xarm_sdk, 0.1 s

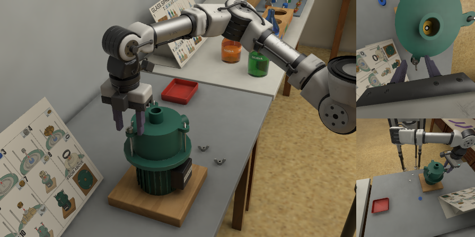R 722 211 265, 0 -1 -100, -100 -4 0, 46. Base. Camera 296 899 845, 33 -75 -57, -92 -39 -1
arm.set_servo_cartesian([721.8, 210.9, 265.1, -179.8, -0.6, -87.6])
arm.set_gripper_position(359)
base.move(0.0, 0.0, 0.0)

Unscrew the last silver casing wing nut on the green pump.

arm.set_servo_cartesian([721.9, 211.2, 264.7, -179.9, -0.8, -87.6])
arm.set_gripper_position(50)
